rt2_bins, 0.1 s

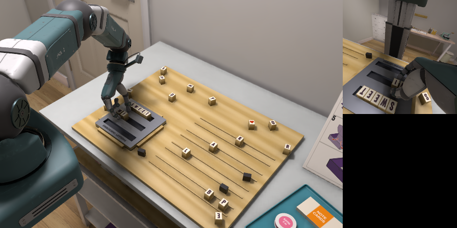R 477 222 849, 3 -46 -89, -100 1 -4, 18, tips 15 24 125, 16 70 125, 6 44 73. Base. Camera -41 -484 1627, 54 50 -68, 67 -74 -1

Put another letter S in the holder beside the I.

0 127 128 136 126 124 124 206 128 128 128 128 128 128 128 128 128 128 128 128
